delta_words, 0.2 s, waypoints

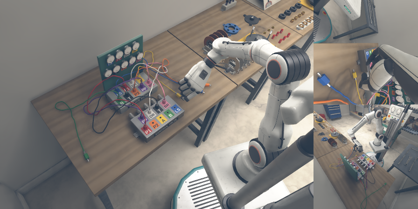R 184 989 780, -52 83 18, -31 1 -95, 20, tips 24 38 155, 24 96 157, 9 62 104, -14 57 93, -30 56 81. Base. Camera 1059, 4 82 57, 100 -5 0

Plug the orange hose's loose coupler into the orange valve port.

R right 32 down 4 away 28 tipnear 4 ccw 3 tipright 15 close 1t499500500i500500500m500500501r500500500l500500503 B500500500
